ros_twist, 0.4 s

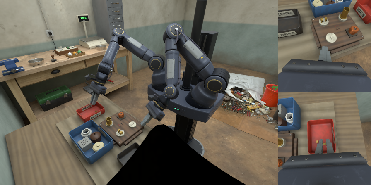R 530 -328 79, 54 1 -84, 1 -100 0, 11. L 424 4 49, 63 -28 -72, -40 -91 0, 0. Base. Camera 816 380 591, -59 -60 -54, -71 71 -2

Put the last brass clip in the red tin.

right_twist: {linear: {x: 0.004, y: -0.004, z: -0.001}, angular: {x: 0.00, y: 0.00, z: -0.01}}
right_gripper: {position: 0.000}
left_twist: {linear: {x: 0.000, y: 0.000, z: 0.000}, angular: {x: 0.00, y: 0.00, z: 0.00}}
left_gripper: {position: 0.000}
cmd_vel: {linear: {x: 0.000, y: 0.000}, angular: {z: 0.000}}
